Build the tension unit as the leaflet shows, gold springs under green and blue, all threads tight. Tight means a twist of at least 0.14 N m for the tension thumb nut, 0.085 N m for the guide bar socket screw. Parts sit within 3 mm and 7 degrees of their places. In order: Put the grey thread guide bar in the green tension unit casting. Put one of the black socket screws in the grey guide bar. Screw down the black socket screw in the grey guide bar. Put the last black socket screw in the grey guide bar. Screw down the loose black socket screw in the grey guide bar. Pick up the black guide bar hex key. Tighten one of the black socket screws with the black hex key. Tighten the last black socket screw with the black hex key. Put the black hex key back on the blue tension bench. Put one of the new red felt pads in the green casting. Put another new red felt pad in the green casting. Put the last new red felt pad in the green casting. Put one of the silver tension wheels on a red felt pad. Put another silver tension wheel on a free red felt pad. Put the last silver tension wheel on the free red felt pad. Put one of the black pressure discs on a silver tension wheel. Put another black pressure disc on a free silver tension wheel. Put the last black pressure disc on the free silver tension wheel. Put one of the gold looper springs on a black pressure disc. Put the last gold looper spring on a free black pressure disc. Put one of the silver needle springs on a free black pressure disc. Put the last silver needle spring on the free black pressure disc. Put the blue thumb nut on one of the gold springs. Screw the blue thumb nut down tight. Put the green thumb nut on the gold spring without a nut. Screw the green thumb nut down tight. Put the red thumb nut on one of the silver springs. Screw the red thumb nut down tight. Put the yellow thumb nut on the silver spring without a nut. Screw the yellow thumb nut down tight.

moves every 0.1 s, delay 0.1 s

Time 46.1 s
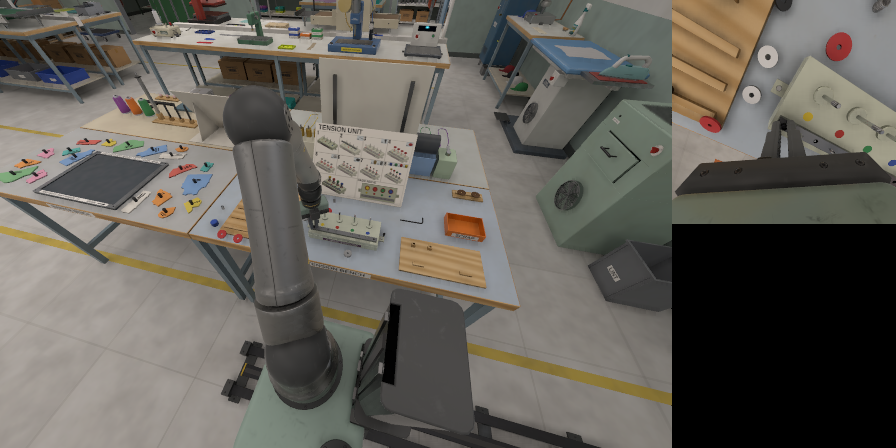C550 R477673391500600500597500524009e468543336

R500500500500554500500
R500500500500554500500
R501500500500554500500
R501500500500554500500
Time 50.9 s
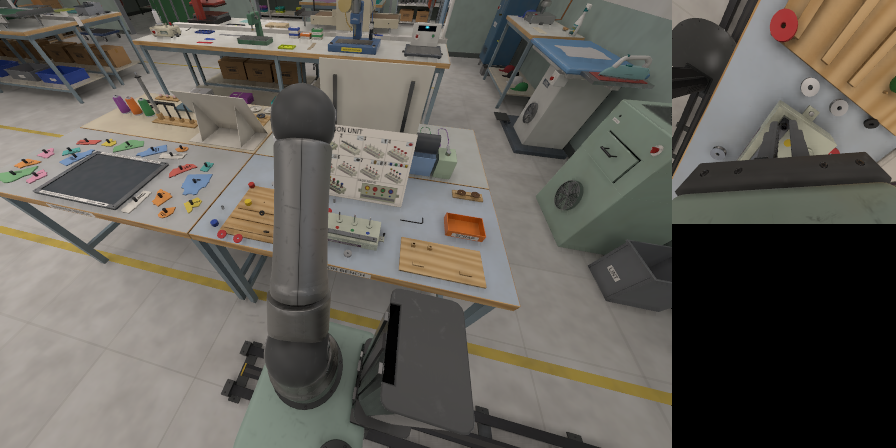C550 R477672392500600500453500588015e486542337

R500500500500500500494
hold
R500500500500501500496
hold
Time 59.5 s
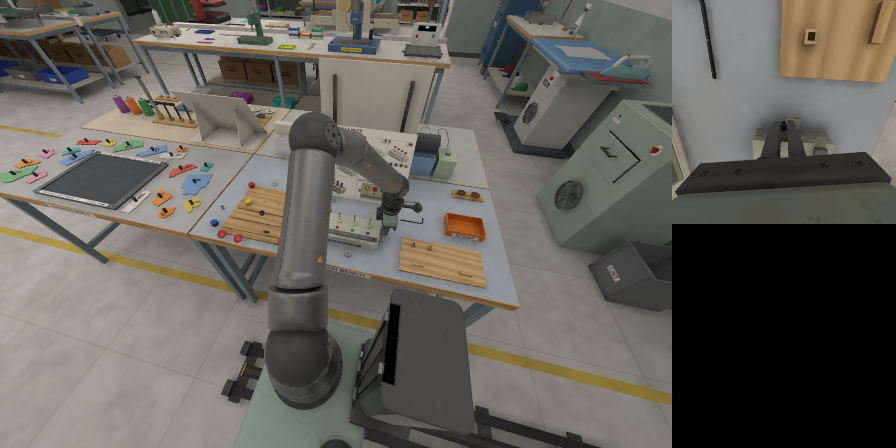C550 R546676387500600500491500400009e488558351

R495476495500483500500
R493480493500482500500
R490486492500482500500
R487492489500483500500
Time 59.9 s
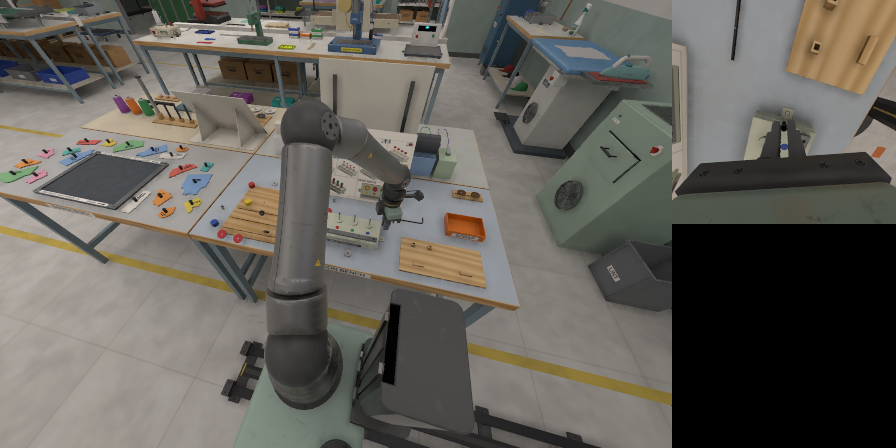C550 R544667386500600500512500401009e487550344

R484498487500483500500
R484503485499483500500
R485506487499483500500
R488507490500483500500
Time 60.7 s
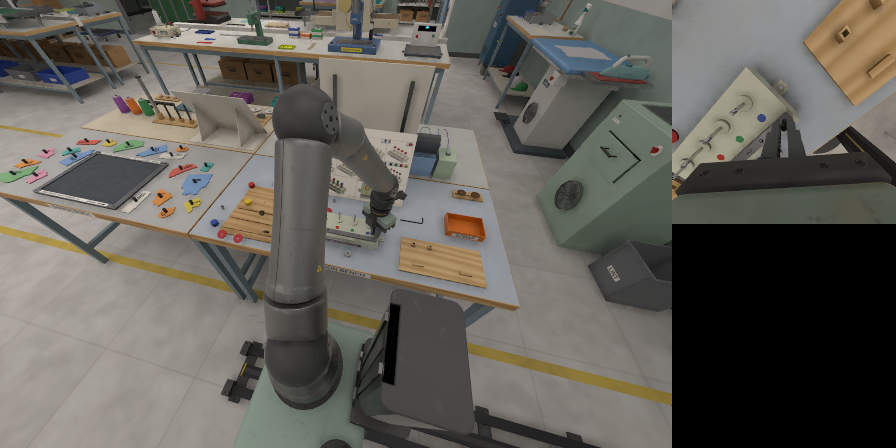C550 R533668377500600500561500420009e487543337

hold
R500500500
hold
R500501499
R499502499
R499504499
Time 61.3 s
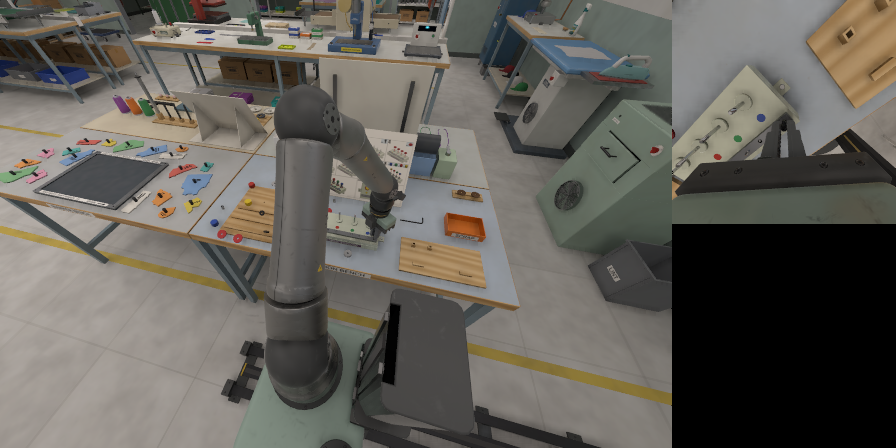C550 R533669377500600500562500421009e487543337

R500505500
R500506500
R500506500
R500506500
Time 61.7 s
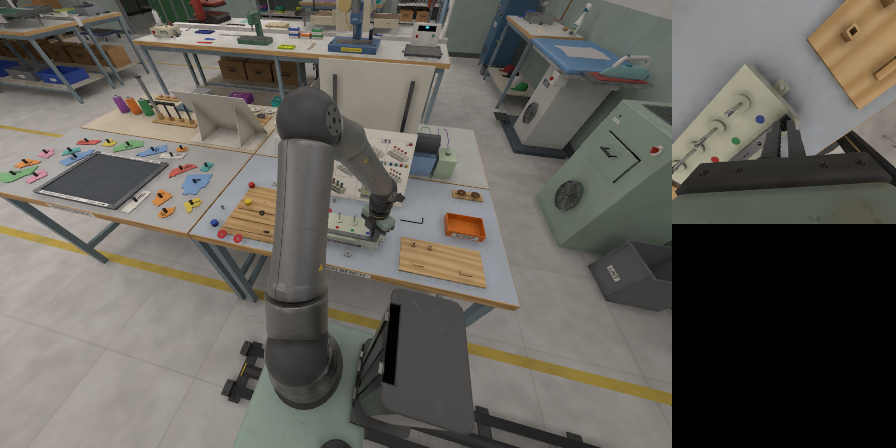C550 R533671377500600500562500421009e487544338

hold
hold
R500500499500521500500e490505505
R500501499500541500500
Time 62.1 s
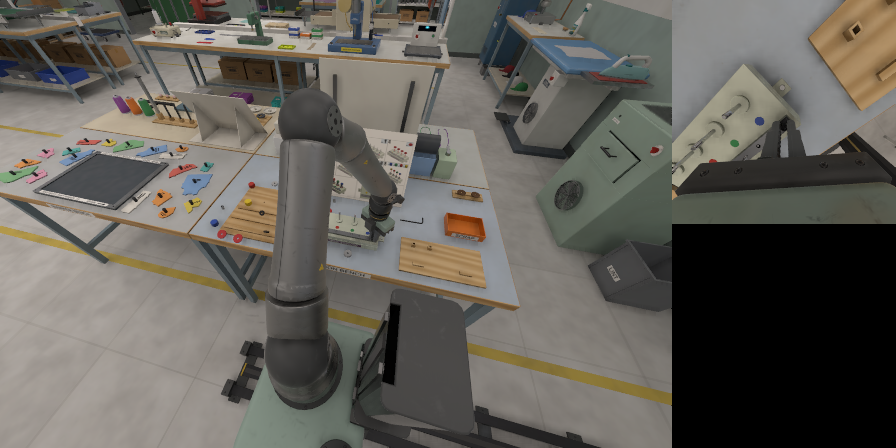C550 R533672377500600500559500419009e488545339

R500501499500548500500
R500501499500549501500
R500501499500550500500
R500501499500550500500
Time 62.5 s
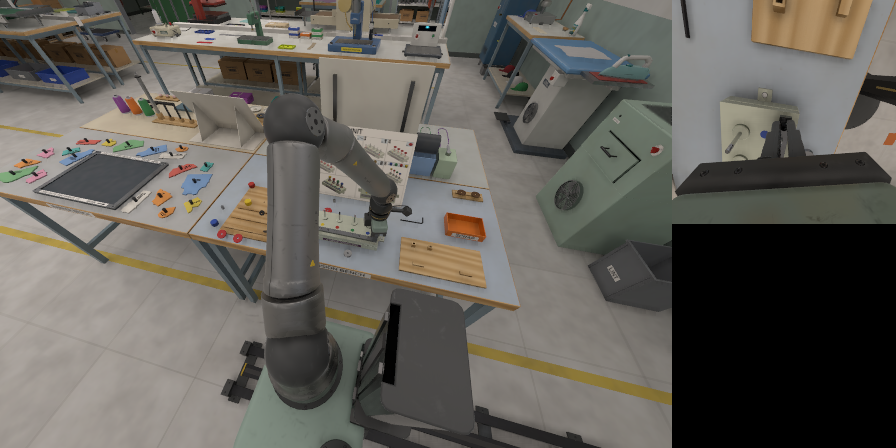C550 R533672377500600501490501400009e481548343

R500501499500549500500
R500501499499549500500
R500501498499549500500
R500501498500549500500
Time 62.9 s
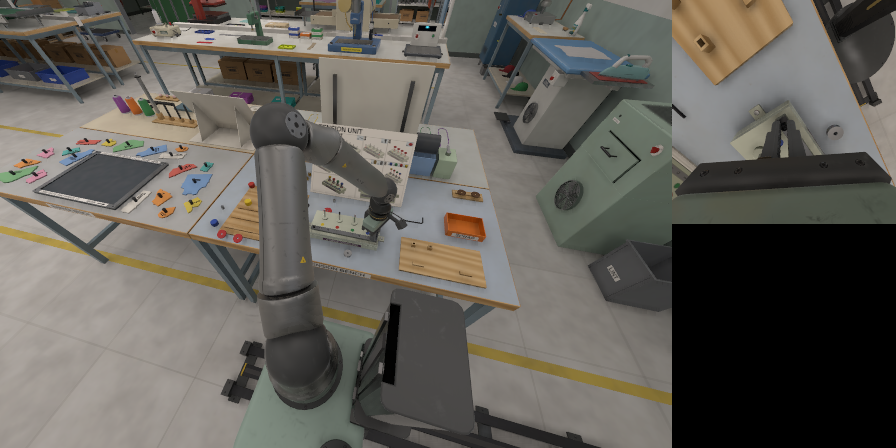C550 R533672377500600500425500433009e473553347

R500501498500550500500
R500501498500550501500
R500501498499549501500
R500501498499549500500
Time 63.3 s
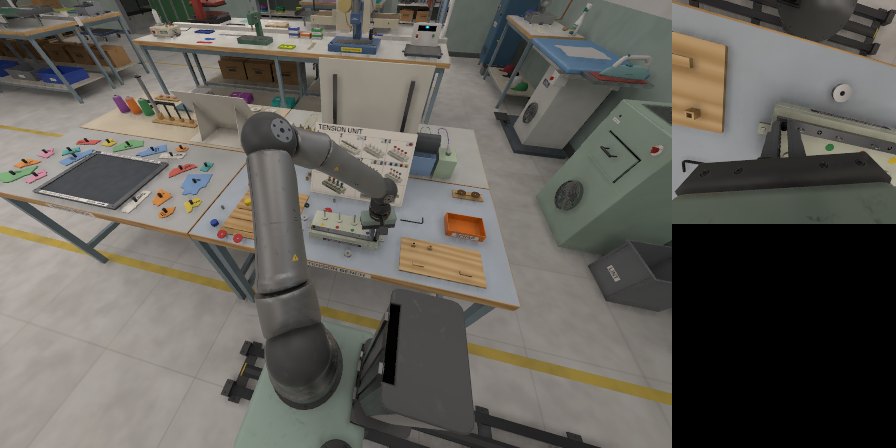C550 R533672377500600501400500493009e467558350

R499501498499550500500
R499501498500546500500
R499501498499528500500
R499501498499510500500
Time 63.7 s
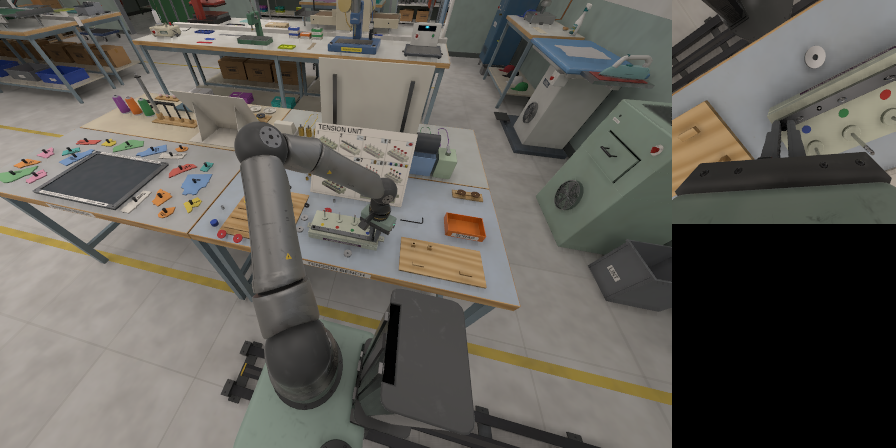C550 R533672377501600501423500564009e461564353

hold
hold
R500500500500500500500
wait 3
R500500500500500500514
R500500500500500500506
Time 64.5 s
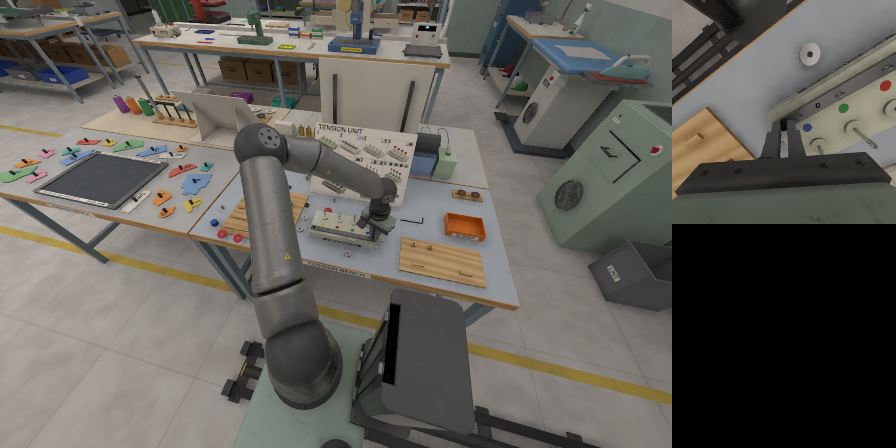C550 R534672377501600501426500567009e460565353

hold
hold
hold
R499501500499500501500
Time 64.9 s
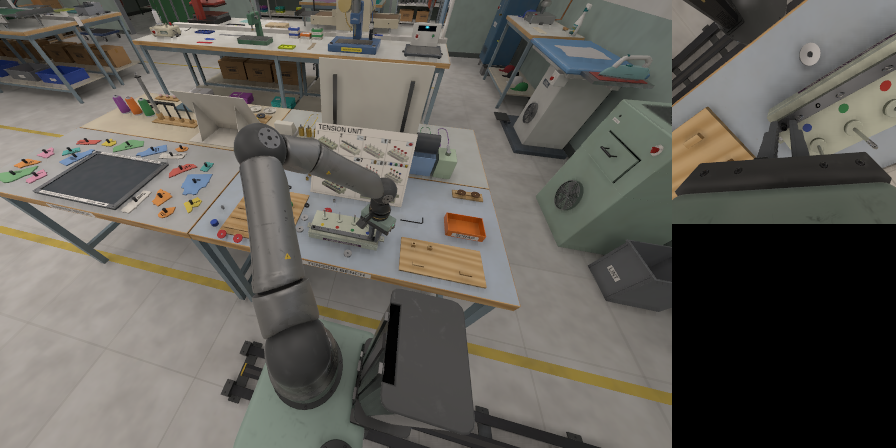C550 R534672377501600501426500567015e460565353

R499502500499492501500
R500502500500471500500
R500501499500453500500
R499501497499445500500
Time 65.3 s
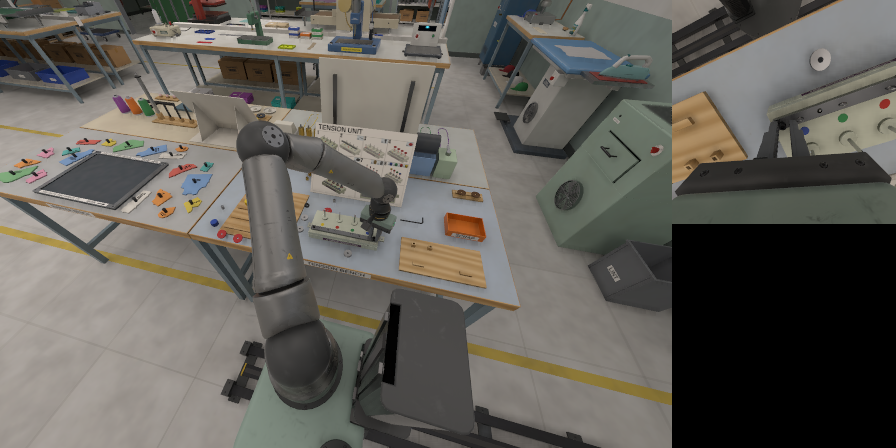C550 R534673378500600501414500552015e462563353

R499500498500444500500
R500500500500445500500
R500499500500446500500
R499499500500445500500
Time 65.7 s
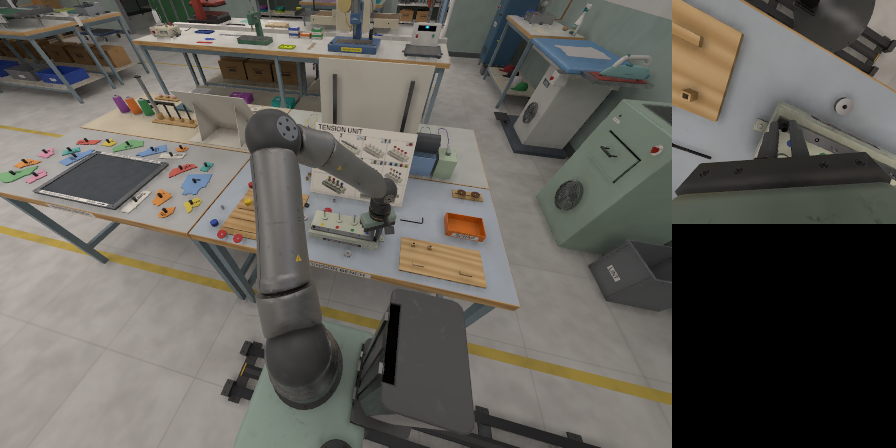C550 R533673377500600500408500461015e469556349

R500500500500445500500
R501500500500446500500
R500500500500446500500
R500499500500446500500
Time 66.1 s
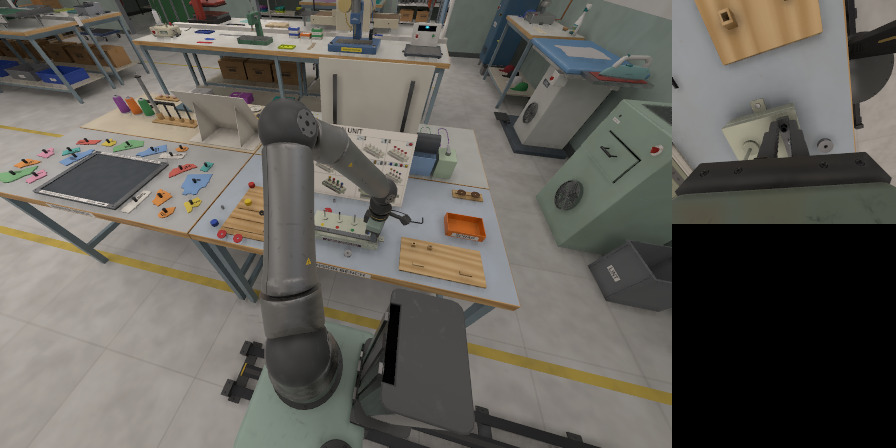C550 R533673377500600500457500410015e478550345

R500499500500445500500
R500500500500445500500
R500500500499446500500
R500500500500446500500
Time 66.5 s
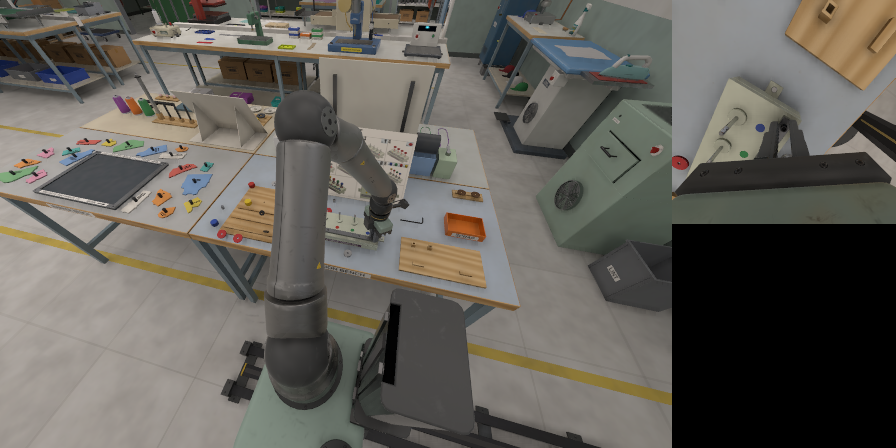C550 R533673377500600500547500412015e486546341

R500500500500446500500
R500500500500446500500
R500500497499445500500
R500500494499445500500
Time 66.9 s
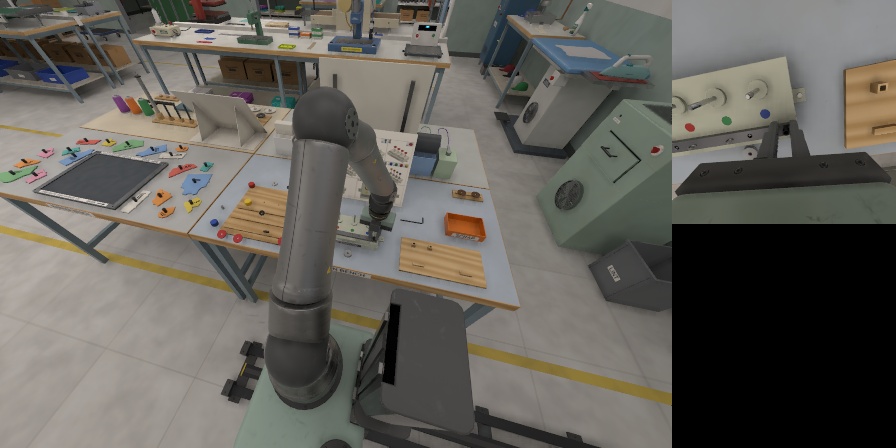C550 R533673377500600500597500475015e494543336

R500499500500446500500
R500500500500446500500
R499500499500445500500
R500500500500445500500
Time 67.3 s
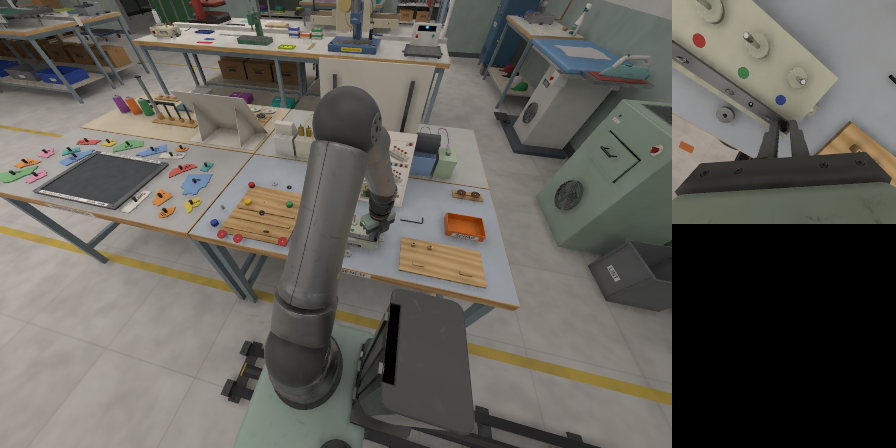C550 R533673377500600500583500555015e502542332

R500500500500446500500
R500500500500446500500
R500500500500446500500
R500500500500446500500
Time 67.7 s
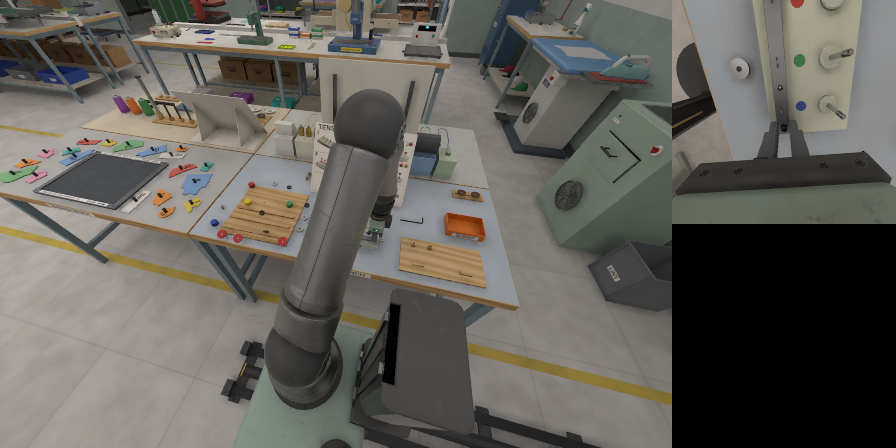C550 R533673377500600500515500599015e510541328

R500500500500454500500
R500500500500476500500
hold
R500500500500500500500
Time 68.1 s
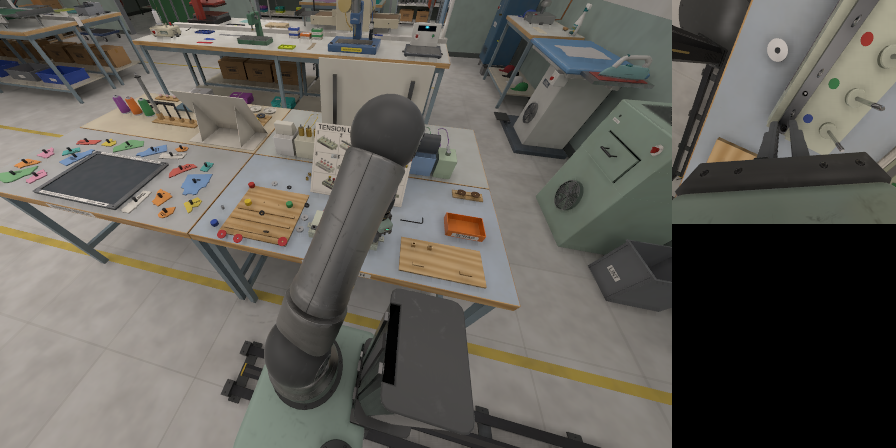C550 R533672377500600500463500593015e515542325

R500500500500500500494
hold
hold
R500500500500500500497
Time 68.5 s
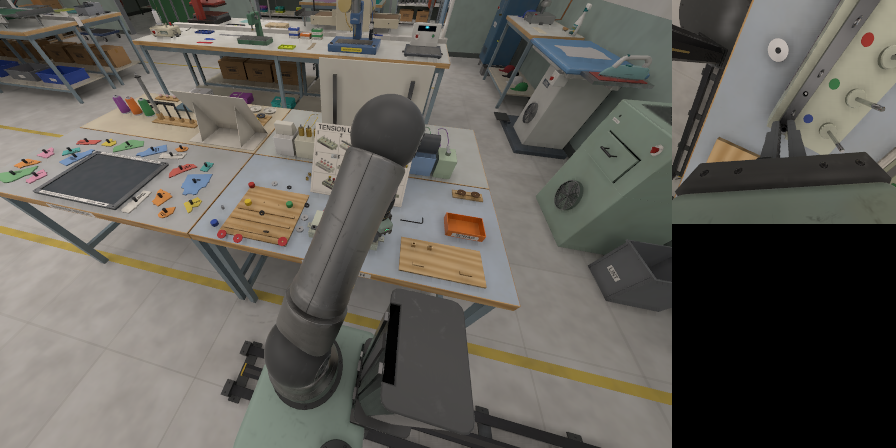C550 R533672377500600500463500593009e515542325

hold
R500500500500500500497
R500500500500509500497
R500500500500530500497
R500500500500548500497
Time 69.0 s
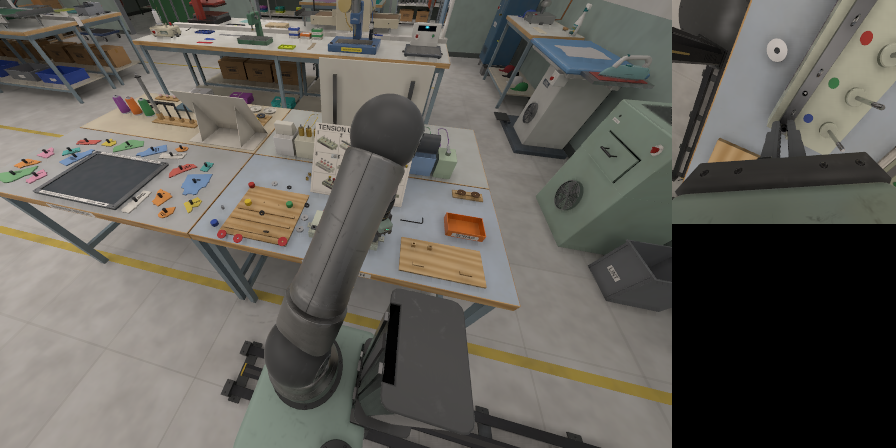C550 R533672377500600500468500595009e515541326

R500500500500554500497
R500500500500554500497
R500500500500554500497
R500500500500555500497
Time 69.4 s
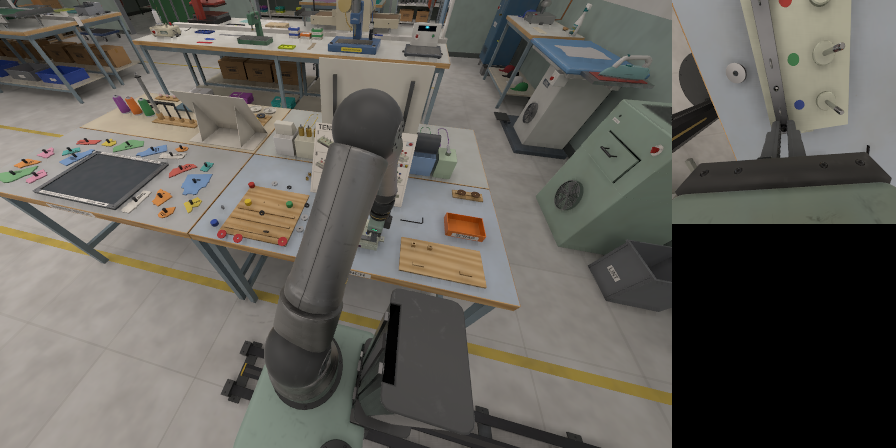C550 R533672377500600500543500590009e508541329

R500500500500555500497
R500500500500554500497
R500500500500554500497e479504511
R500500500500554500497
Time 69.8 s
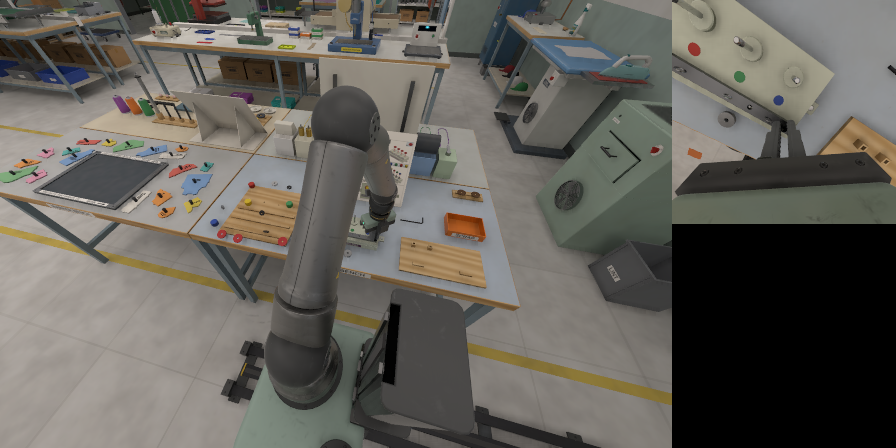C550 R533672377500600500596500529009e500542333

R500500500500554500497
R500500500500554500497
R500500500500554500500
R500500500500555500497
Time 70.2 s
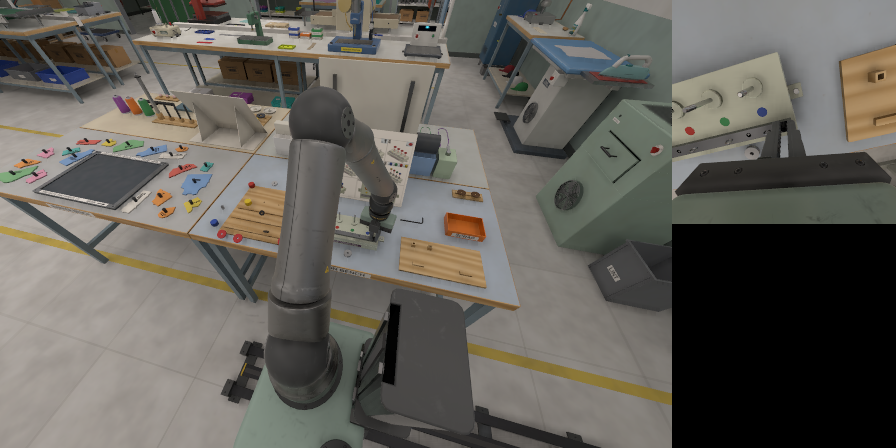C550 R533672377500600500586500449009e491544338

R499500500500555500497
R499500500500554501497
R499500500500554501497
R499501500500554500500
